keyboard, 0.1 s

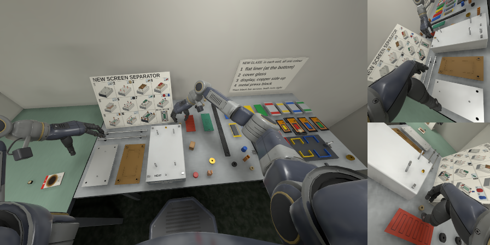R -17 570 472, 0 100 0, -100 0 -8, 39, tips 15 20 124, 24 74 126, 6 74 125, -10 40 66, -21 39 60. L -393 452 245, 0 100 0, -70 0 -71, 96, tips 15 12 123, 21 -106 124, 4 -106 125, -13 -107 122, -28 -104 102. Base. Head -6 52. Camera 623, 0 79 62, 100 0 0

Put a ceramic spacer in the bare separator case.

R> a1 f2 x1
